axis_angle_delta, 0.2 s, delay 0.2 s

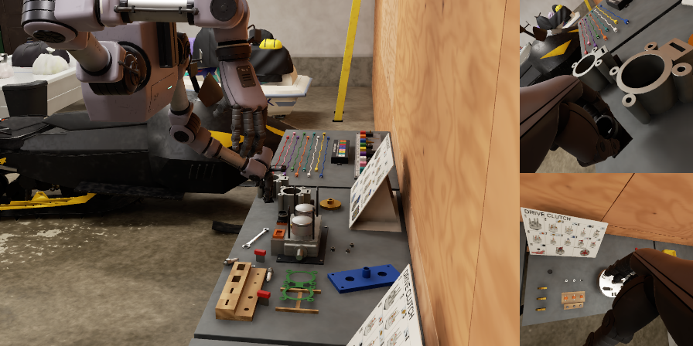R 376 -455 1451, -40 23 -89, 71 -54 -46, 96, tips 15 -12 123, 26 105 124, 5 106 125, -16 106 122, -40 102 103. L 269 635 878, 0 0 -100, 9 -100 0, 26, tips 14 -27 124, 22 -68 125, 5 -68 125, -12 -42 56, -28 -40 51. Base. Camera 600 -1532 1753, -16 93 -33, 99 16 -2

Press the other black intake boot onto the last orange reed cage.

right position: 0.0 -0.1 0.1; thumb: 0.0 0.0 0.0
left position: 0.0 -0.2 -0.1; gripper: 1.1; thumb: 0.6 -3.8 -1.7; index: -0.2 2.1 -0.7; middle: 0.0 2.0 -0.8; ring: 0.0 0.0 0.0; little: 0.0 0.0 0.0
base: 2.5 -9.5 0.1
